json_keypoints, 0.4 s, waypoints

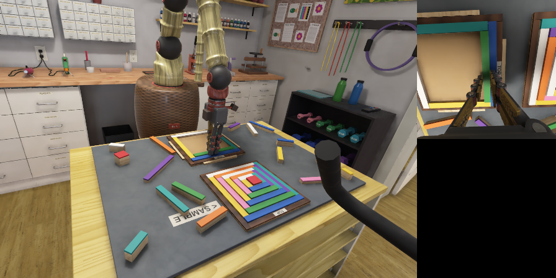R 546 77 908, 0 0 -100, 98 17 0, 18. Base. Camera 1253 -233 1322, -83 34 -44, 34 94 9
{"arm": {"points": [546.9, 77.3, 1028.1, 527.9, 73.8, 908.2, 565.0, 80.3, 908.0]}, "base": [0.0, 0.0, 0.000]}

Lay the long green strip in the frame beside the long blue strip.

{"arm": {"points": [548.0, 77.5, 1028.8, 509.7, 70.7, 908.8, 586.3, 84.2, 908.8]}, "base": [0.1, 0.1, 0.000]}
